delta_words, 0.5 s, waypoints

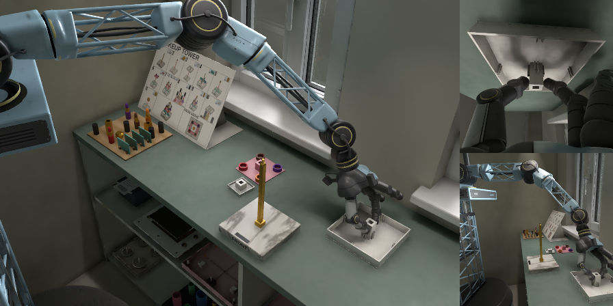R 394 953 963, 39 86 -33, 69 -3 72, 27, tips 0 -26 176, 30 119 162, 0 24 178, -30 125 157. Base. Camera 1009, 0 59 80, 100 0 0

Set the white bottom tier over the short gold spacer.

R up 23 tipaway 0 close 22t500521493i500499501m500471489r500493506 B500500500
